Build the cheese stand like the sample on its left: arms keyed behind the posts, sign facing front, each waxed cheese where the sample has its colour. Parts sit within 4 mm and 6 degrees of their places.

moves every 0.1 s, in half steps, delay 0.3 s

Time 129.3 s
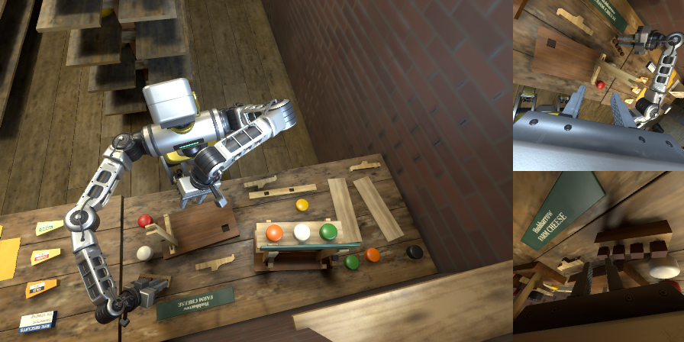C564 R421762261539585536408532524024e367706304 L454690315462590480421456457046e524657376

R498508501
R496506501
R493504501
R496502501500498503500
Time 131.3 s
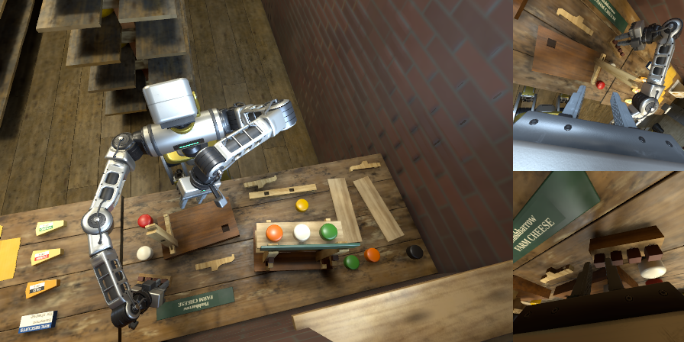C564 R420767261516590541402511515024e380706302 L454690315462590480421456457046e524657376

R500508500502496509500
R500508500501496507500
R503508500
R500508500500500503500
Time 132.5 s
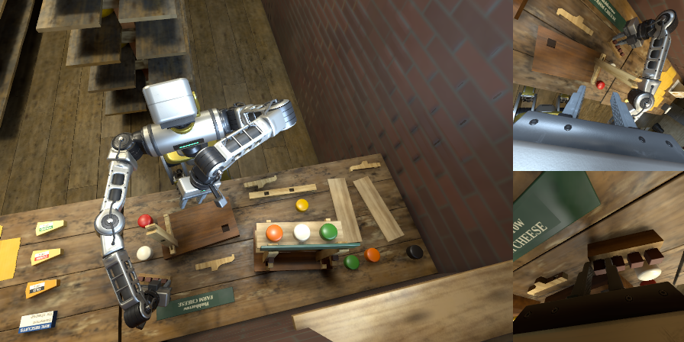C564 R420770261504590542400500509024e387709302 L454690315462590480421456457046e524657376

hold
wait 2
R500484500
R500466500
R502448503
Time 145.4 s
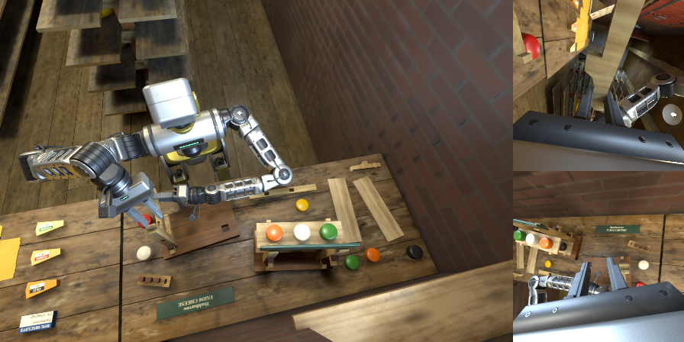C564 R438666295534587466414515452031e361657330 L411729332400500493500400500021e534735360

L504500489e498506501
L504500489e498506501
L503500490e497502500
L503500490
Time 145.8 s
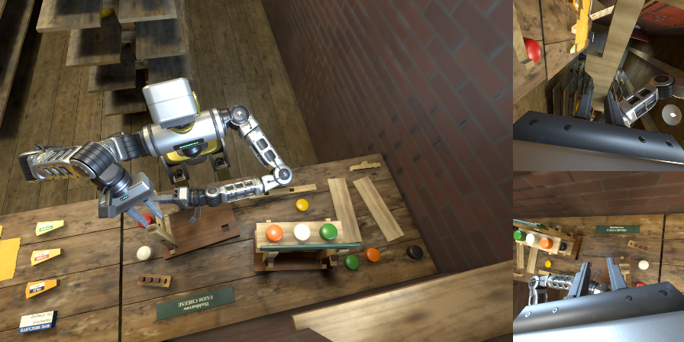C564 R437666295534587466413515452031e361657330 L412729330400500493500400500021e534735360

L504500489
L504500489
L504500489
L503500490
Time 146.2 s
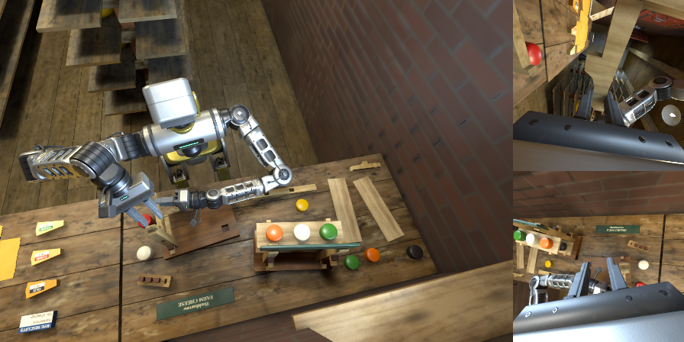C564 R438666295534587465414515452031e360657330 L413729327400500493500400500021e533736360

L503500490
L503500490
L504500489
L504500489
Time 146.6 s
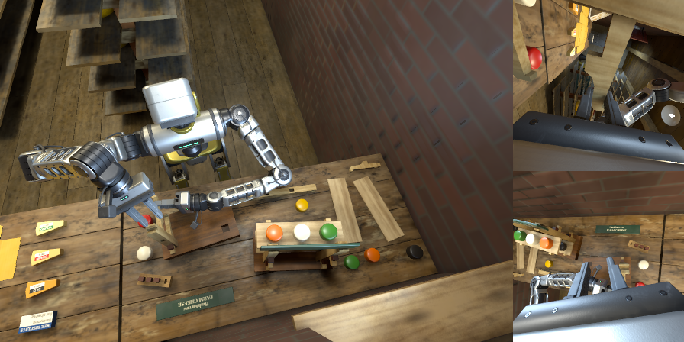C564 R438666295534587466413515452031e360657330 L414729325400500493500400500021e533737360

L504500489
L504500489
L504500489
L503500490
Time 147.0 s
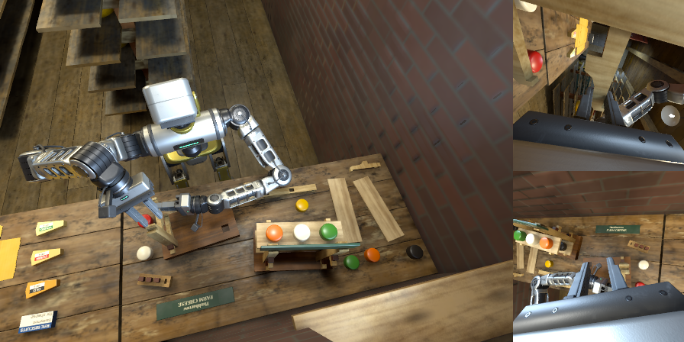C564 R438666295534587466413515452031e360657330 L414729323400500493500400500021e533738360

L503500490
L504500489
L504500489
L504500489
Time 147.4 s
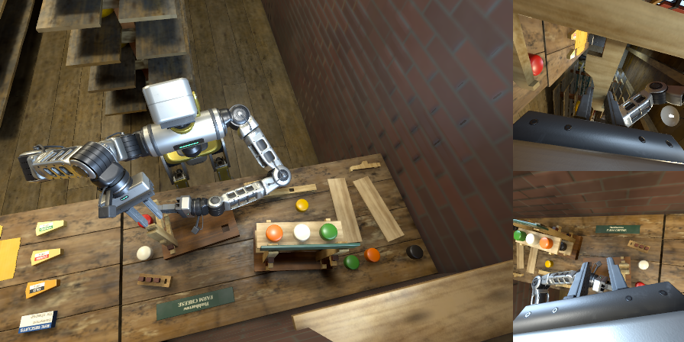C564 R438666295534587466413515452031e360657330 L415729321400500493500400500021e532738360

L504498489
L503498490
L503500490
L503500490
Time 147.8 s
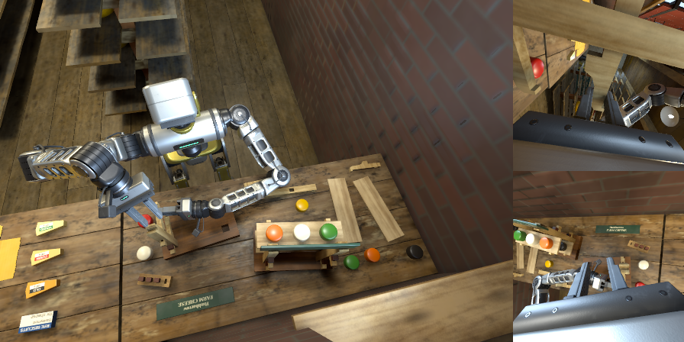C564 R438666295534587466413515452031e360657330 L416729318400500493500400500021e532739360

L503500488
L503500488
L504500489
L504500492
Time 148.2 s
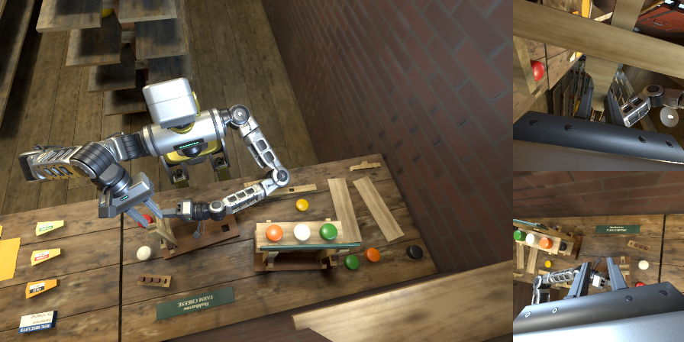C564 R438666295534587466413515452031e360657330 L417729316400500493500400500021e531739360

hold
R500500500 L503502495
hold
hold
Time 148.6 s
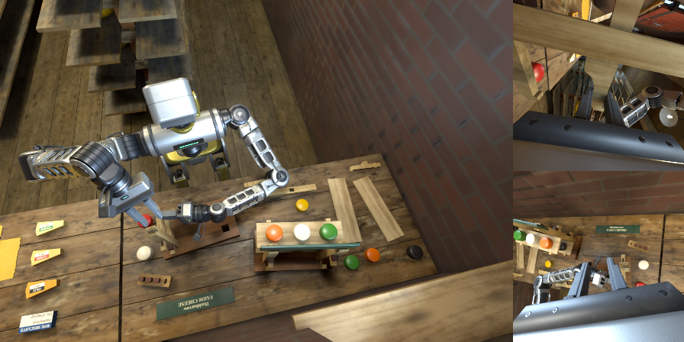C564 R437666295534587465413515452031e360657330 L417728315400500493500400500021e530739360

L500500500500500500500
hold
hold
hold
L502500499500500500518
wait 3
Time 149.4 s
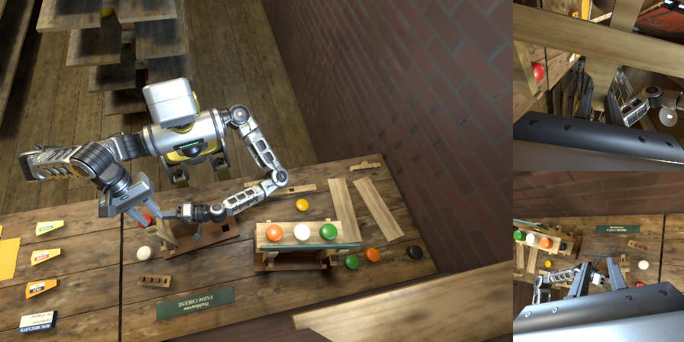C564 R438666295534587466414515452031e360657330 L417728315400500493500400500039e530739360

hold
hold
R495512494500500500493 L510500500
R490528485 L527498499
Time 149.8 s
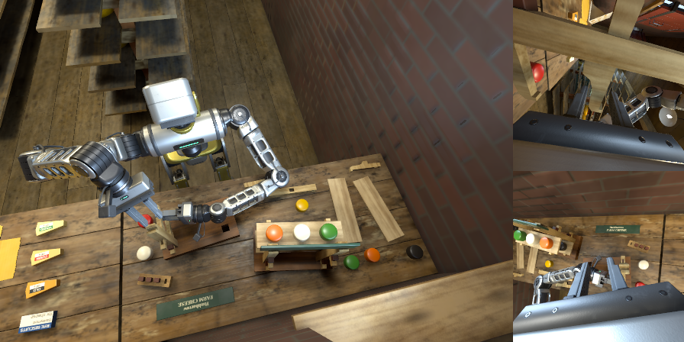C564 R438666295534587466413515452031e360657330 L417728315400500493500400499039e530739360

R483558472504498499500 L550496502
R478584462510500497500 L565492505500500497500
R473604455525510493500 L572476507501500489500e547474531
R473612455538522490500 L571454510501500479500
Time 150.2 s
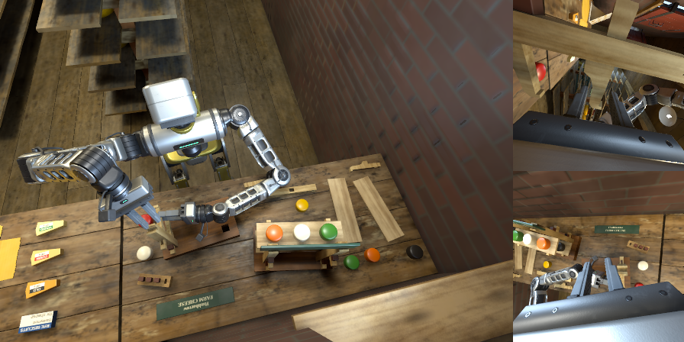C564 R436672292534588467414515452024e357661328 L423728315400500493500400500039e534740363

R474612460550532489500 L568438513502500470500
R473608463555538490500e484550477 L565428515503500465500
R472606464556540494500e493544478 L561422516503500462500
R472606464556538497500 L558422516503500462500
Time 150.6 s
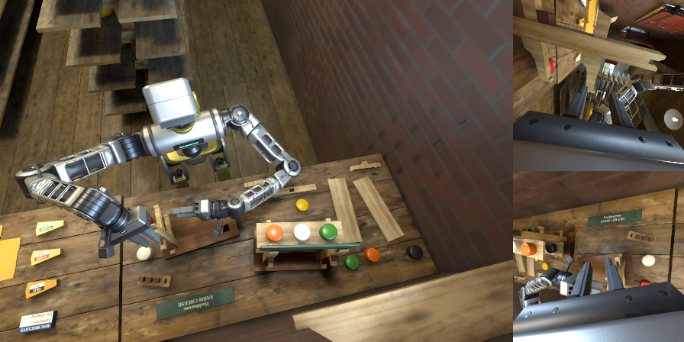C564 R430695283537592485410531470024e350673322 L438720317401514493486401498039e545728368

R472608464554534501500 L555426515503500465500
R472610464551526503500 L552430515503502468500
R473610463542512502500 L545440513503502475500
R472612461534500501500 L539454510502500483500
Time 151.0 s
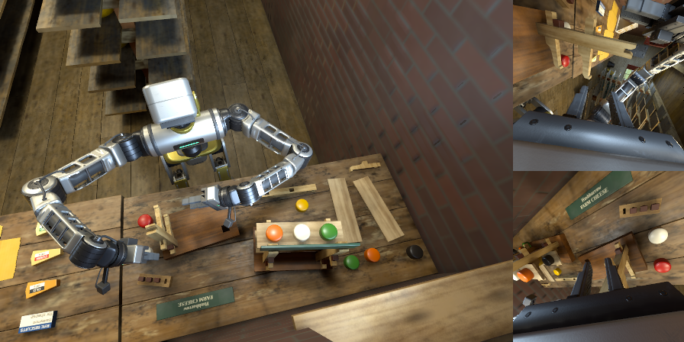C564 R424718275539591512408538511024e350683316 L451703320409540493460408496039e550706371

R471612459523494500500 L527470509500500490500
R473608463512494499500 L518482506
R477594467 L510492503
R482578474 L503498500
